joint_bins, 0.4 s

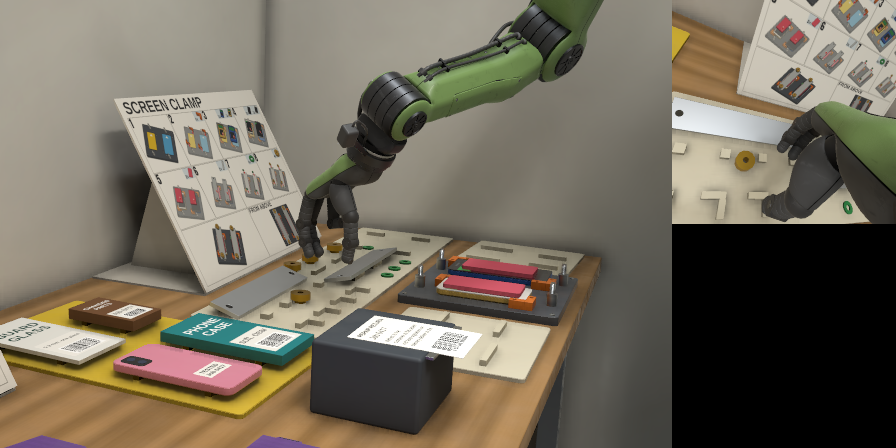R joints -16 34 94 -75 95, 320 -451 76, 2 8 -100, 10 -99 -8, 52, tips 15 13 125, 24 80 125, 6 80 125, -10 40 66. Torso joints 903. Base. Camera 996 449 345, -59 -78 -20, -80 60 4

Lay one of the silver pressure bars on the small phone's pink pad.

146 135 96 177 73 139 128 128 128 128 128 128 128 128 128 128 128 128 128 128 128 128
